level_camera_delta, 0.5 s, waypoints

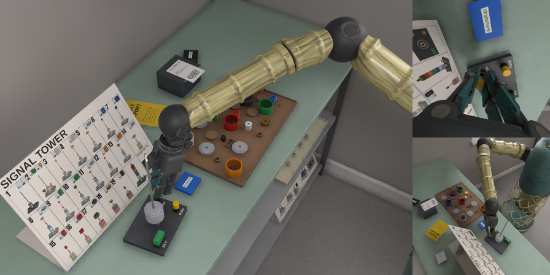R -128 1043 771, -22 96 -14, 52 -1 -85, 16. Base. Camera 1122, 0 74 68, 100 0 0

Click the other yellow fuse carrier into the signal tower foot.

R500522497500500500492
